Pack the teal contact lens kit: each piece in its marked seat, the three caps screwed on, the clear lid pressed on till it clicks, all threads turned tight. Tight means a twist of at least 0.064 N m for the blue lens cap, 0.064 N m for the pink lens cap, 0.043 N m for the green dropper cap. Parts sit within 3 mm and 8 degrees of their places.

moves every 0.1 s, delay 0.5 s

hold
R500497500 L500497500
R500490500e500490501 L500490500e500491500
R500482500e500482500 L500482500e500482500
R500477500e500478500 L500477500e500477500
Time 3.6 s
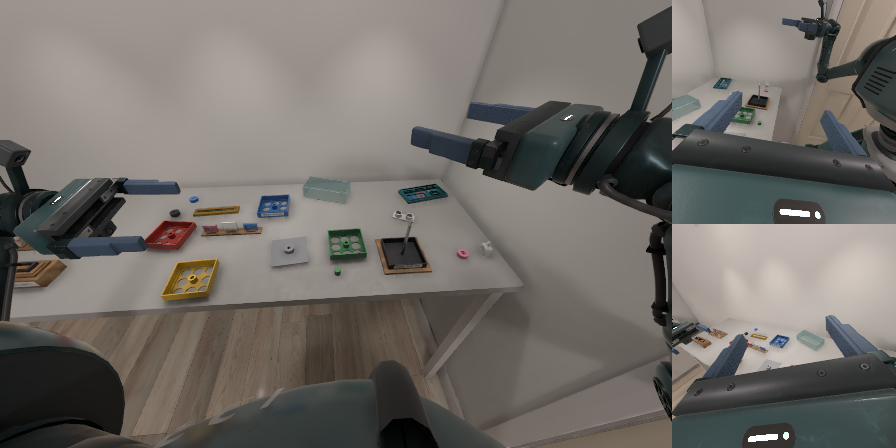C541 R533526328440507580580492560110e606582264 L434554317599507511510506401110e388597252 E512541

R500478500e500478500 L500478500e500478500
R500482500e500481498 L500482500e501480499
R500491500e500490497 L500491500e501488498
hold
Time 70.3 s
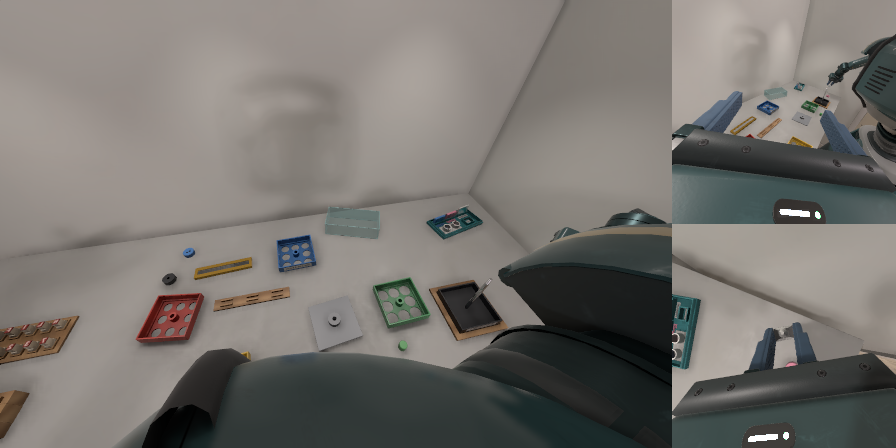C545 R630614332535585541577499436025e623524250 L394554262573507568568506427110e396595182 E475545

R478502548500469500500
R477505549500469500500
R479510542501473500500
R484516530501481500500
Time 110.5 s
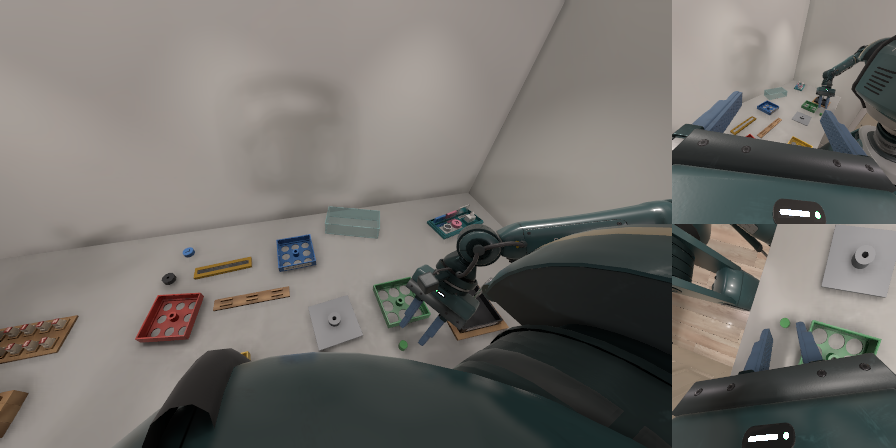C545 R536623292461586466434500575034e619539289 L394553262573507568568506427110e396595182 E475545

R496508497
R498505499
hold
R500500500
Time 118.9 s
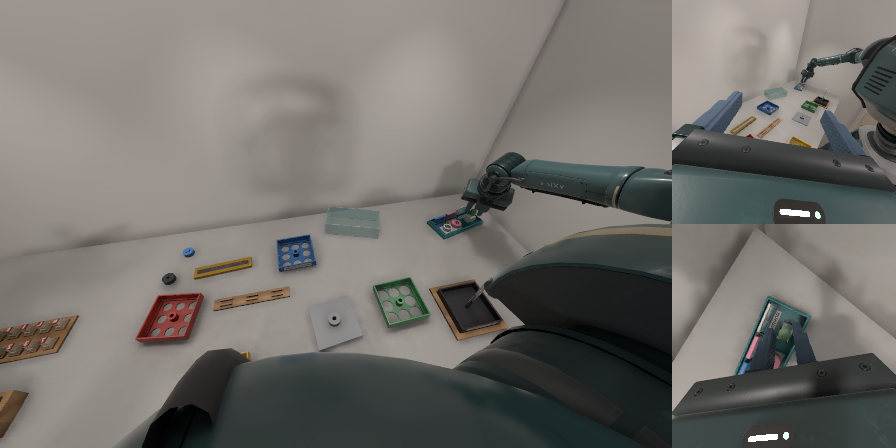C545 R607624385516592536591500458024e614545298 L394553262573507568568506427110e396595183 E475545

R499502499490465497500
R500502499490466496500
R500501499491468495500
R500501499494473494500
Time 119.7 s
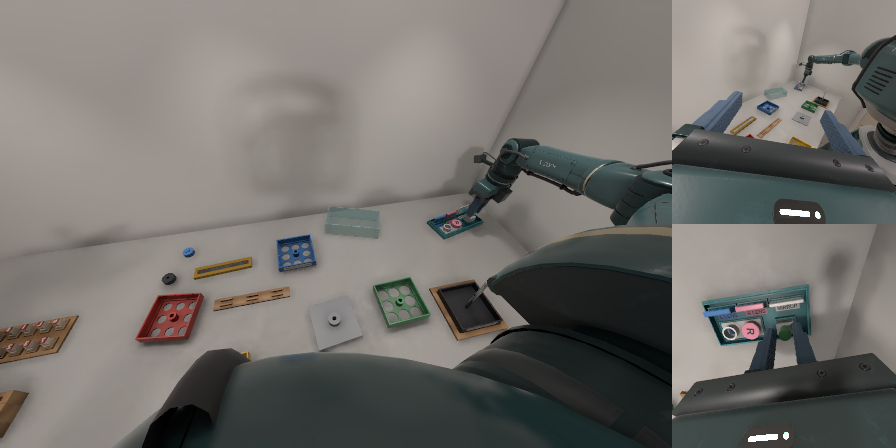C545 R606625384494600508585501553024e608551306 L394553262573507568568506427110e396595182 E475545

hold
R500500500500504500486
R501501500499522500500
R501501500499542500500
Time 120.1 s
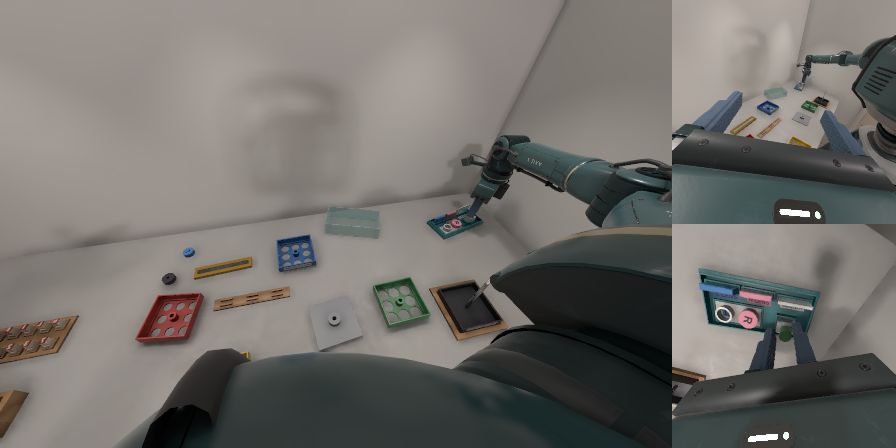C545 R606625384499600501566500575024e603553310 L394553262573507568568506427110e396595182 E475545

R501502500500553500500
R501503500500555500500e500497501
R500503499499555500493
R500503499499555500500
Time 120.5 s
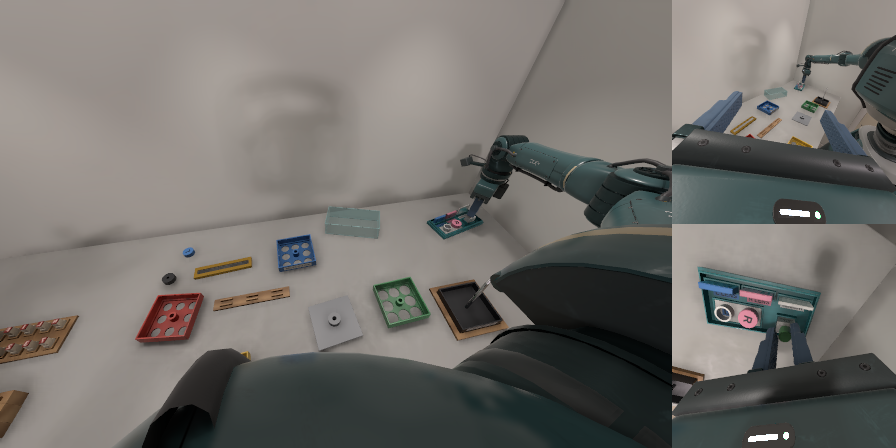C545 R606625384500600500569500573017e603553311 L394553262573507568568506427110e396595182 E475545

R500503499499555500500
R500503499499555500500
R499503500499555500500
R499503500499555500500
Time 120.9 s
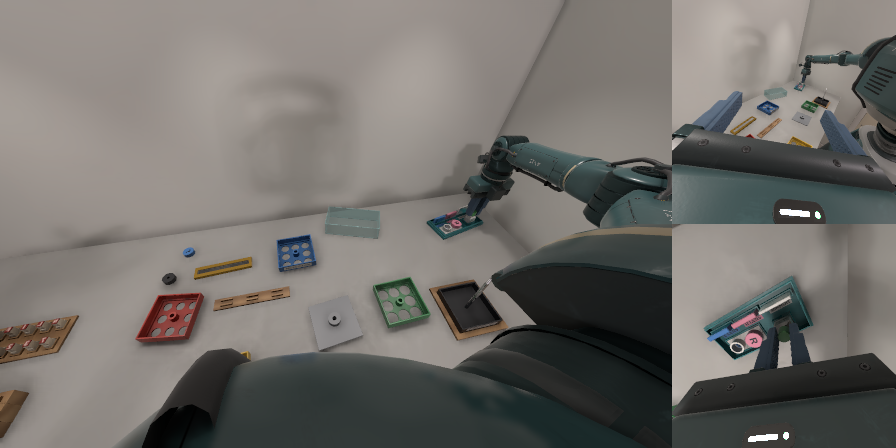C545 R607626384500600500600500506016e603553311 L394553262573507568568506427110e396595183 E475545

R499503500499555501500
R499503500500555501500
R499503500500555500500
R499503500499555500500
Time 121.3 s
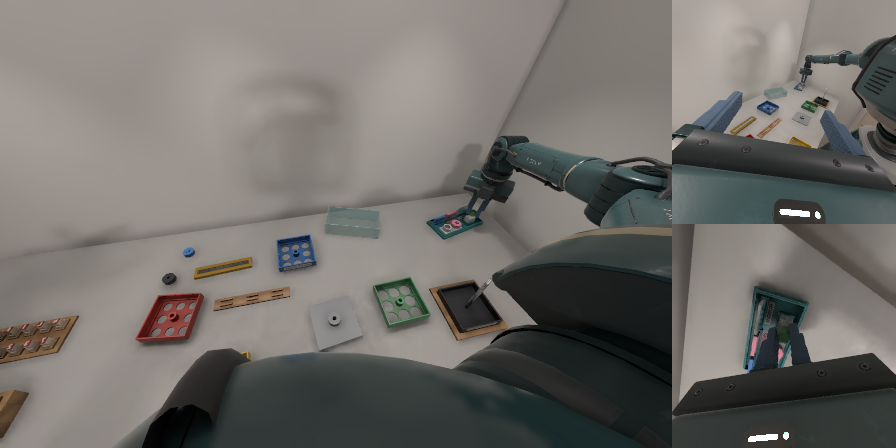C545 R607626384500600500574500433016e603553311 L394553262573507568568506427110e396595183 E475545

R499503500499555501500
R499503500500555501500
R499503501500556500500
R499503501500552500500
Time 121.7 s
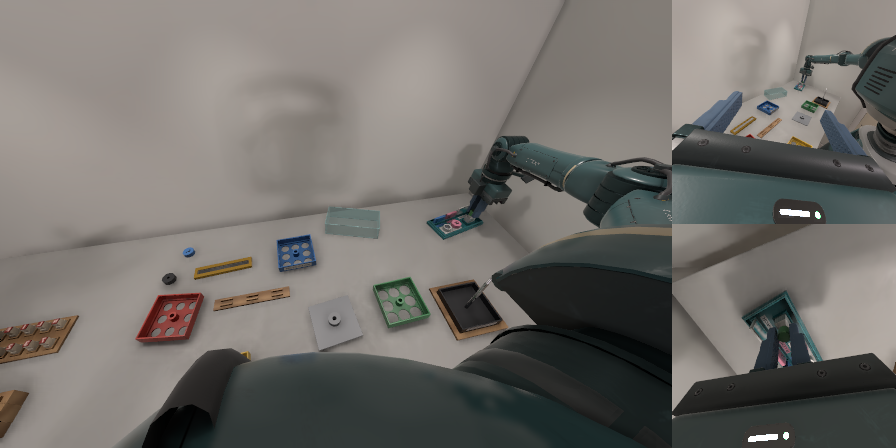C545 R607626384500600500503500400016e603553311 L394553262573507568568506427110e396595183 E475545

R499503501500533500500
R500503501500512501500
hold
hold
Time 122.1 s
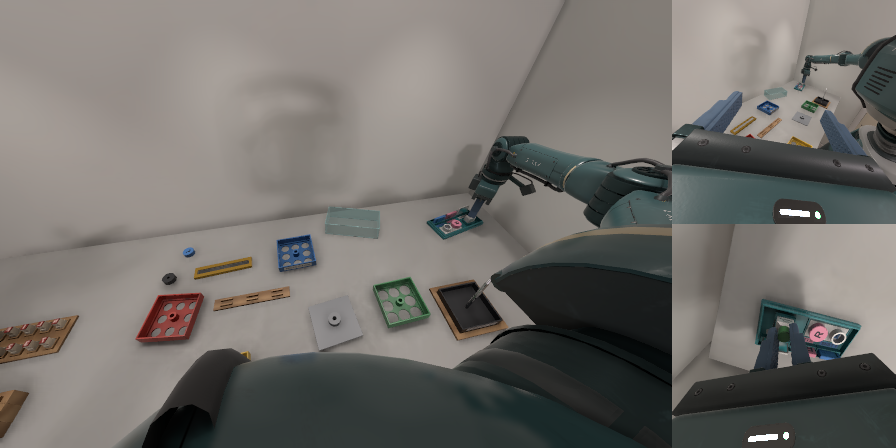C545 R607626384500600500431500428016e603553311 L394553262573507568568506427110e396595183 E475545

hold
R499501500500477500510
R499499500501454500508
R500499500501443500500
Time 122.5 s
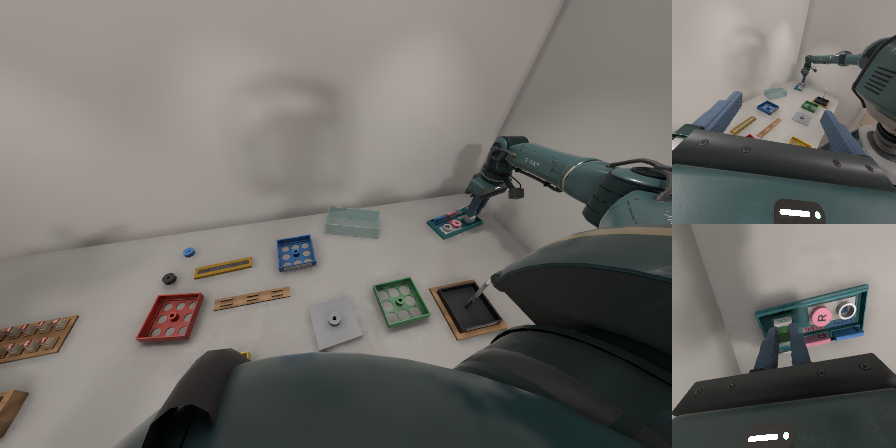C545 R607626384500600500408500461016e603553311 L394553262573507568568506427110e396595183 E475545

R501499500501443500500
R500500500500443500500
R500500500500443500500
R500500500500443500500
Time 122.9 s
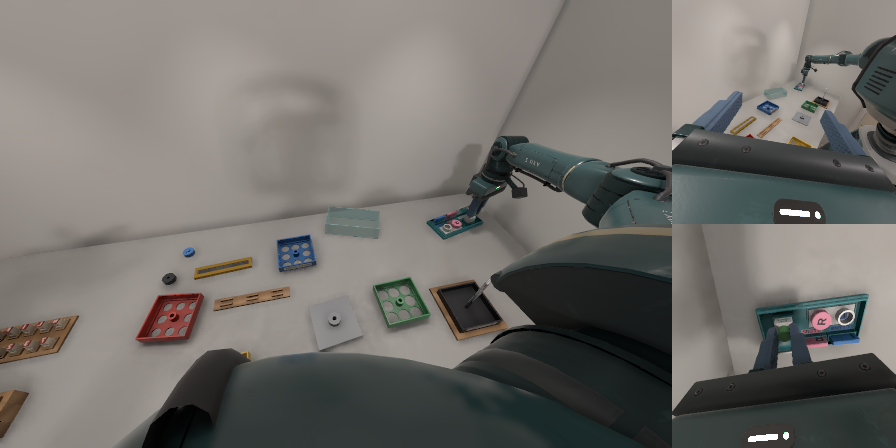C545 R606626384500600500418500442022e603553311 L394553262573507568568506427110e396595182 E475545

R500500500501443500500e501496500
R500500501501443500500
R500499500501444500500
R500500500500444500500
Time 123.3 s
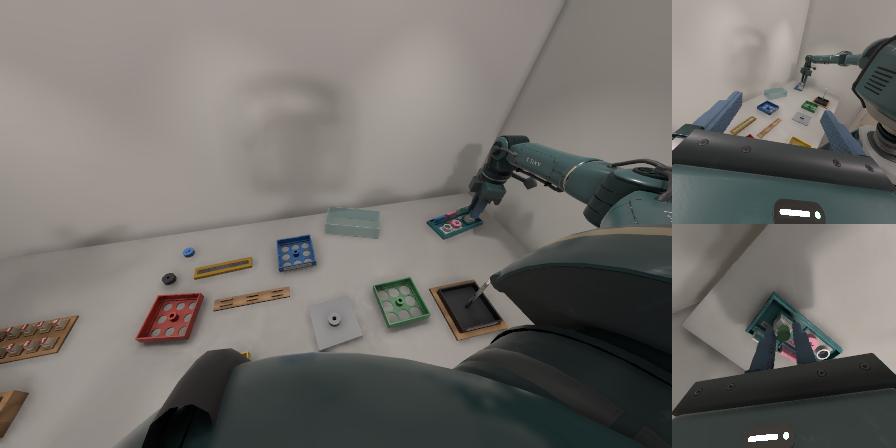C545 R607626384500600500487500401024e603553311 L394553262573507568568506427110e396595182 E475545

R500500500500443499500
R500500500501443500500
R500500500501443500500
R501500500501443500500
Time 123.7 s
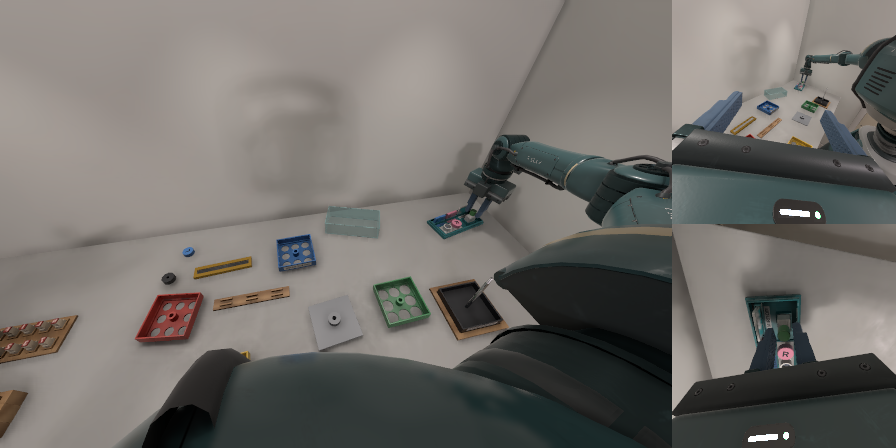C545 R607625384500600500564500423024e603552311 L394553262573507568568506427110e396595183 E475545

R500500500500443500500
R500500500500443500500
R500500500500443500500
R500500500501443500500
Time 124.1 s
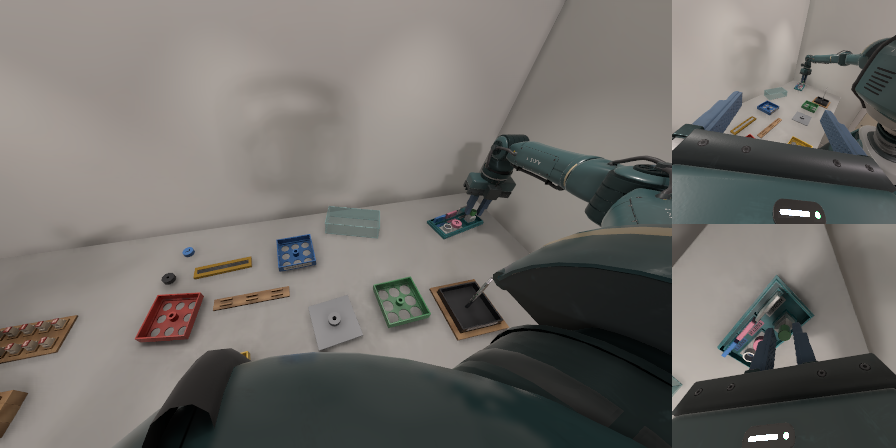C545 R607625384500600500600500495024e603552311 L394553262573507568568506427110e396595182 E475545

R500500500501443500500
R500500500500443500500
R500500500500443500500
R499500500500443500500
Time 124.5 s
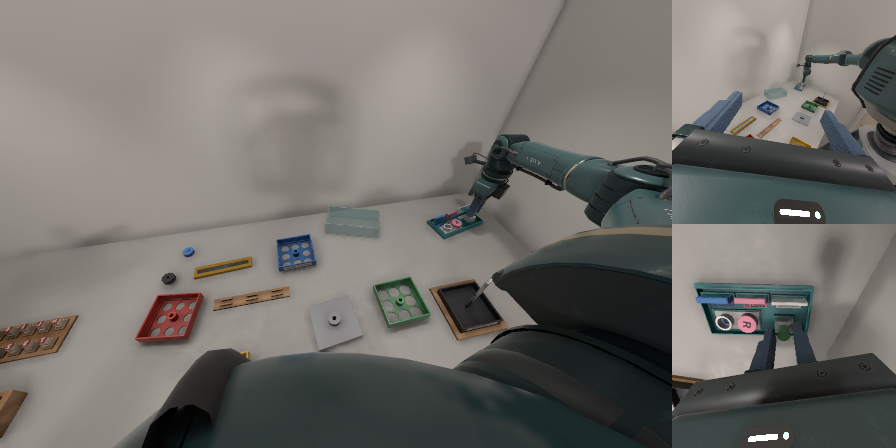C545 R607625384500600500571500570024e603553311 L394553262573507568568506427110e396595183 E475545

R500500500501443500500
R500500500501443500500
R500500500500447500500
R500500500500466499500
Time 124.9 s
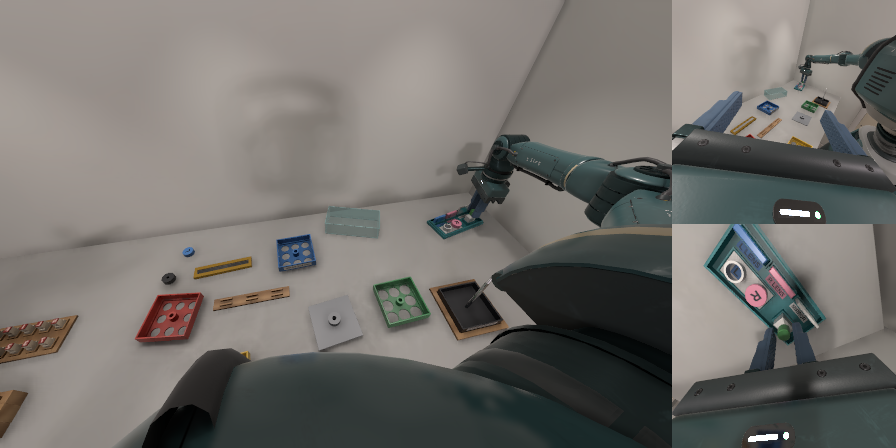C545 R607625384500600500497500600024e603553311 L394553262573507568568506427110e396595183 E475545

hold
R501500500500498500500
hold
hold
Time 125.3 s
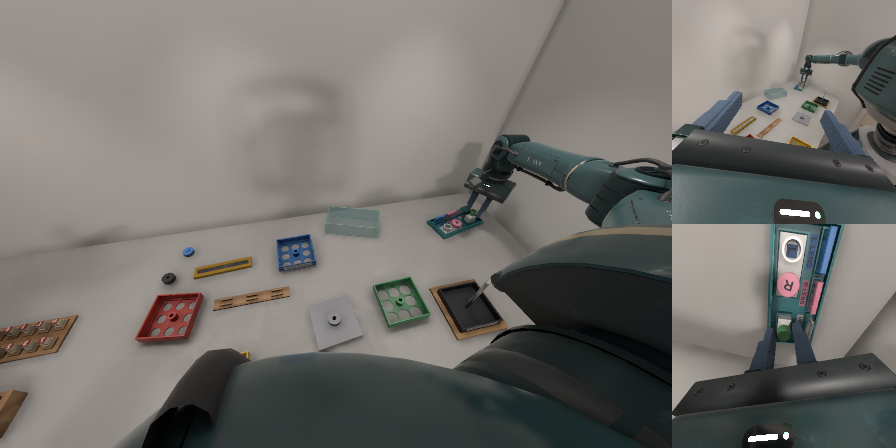C545 R607625384500600500425500566024e603553311 L394553262573507568568506427110e396595183 E475545

R499501500500523500486
R499502500500546500500e500497501
R500502500500556500500
R500502500500557500500
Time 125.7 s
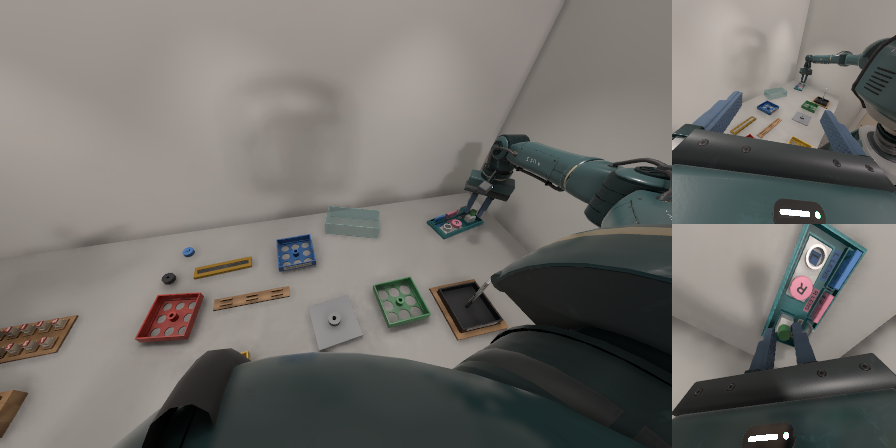C545 R607625384500600500413500549024e603553311 L394553262573507568568506427110e396595183 E475545

R500502500500557500500
R500502500499557500493
R500502500499557501500
R500502500500557501500
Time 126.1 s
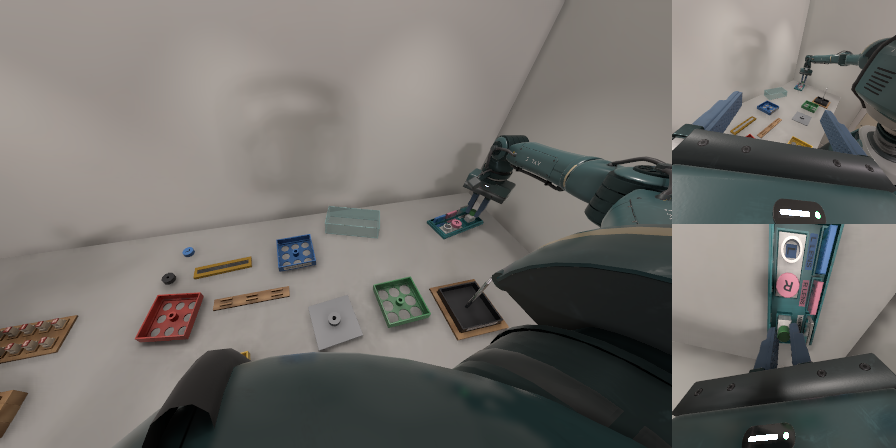C545 R607625384500600500440500580017e603553311 L394553262573507568568506427110e396595183 E475545

R500502500500557500504
R500502500499557500500
R500502500499557500500
R500502500500557500500
